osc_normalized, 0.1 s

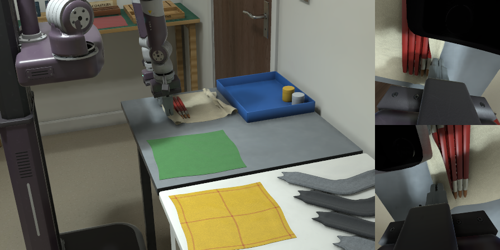R 347 -42 24, 8 8 -99, 100 0 8, 2. L 342 69 20, 8 -7 -99, -100 -1 -8, 0. Base. Camera 21 -1671 766, 21 88 -43, 97 -25 -5

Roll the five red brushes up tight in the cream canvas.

[0.003, 0.001, -0.001, 0.000, 0.000, 0.000, 0.87, 0.005, 0.001, -0.002, 0.000, 0.000, 0.000, 0.89, 0.000, 0.000, 0.000]
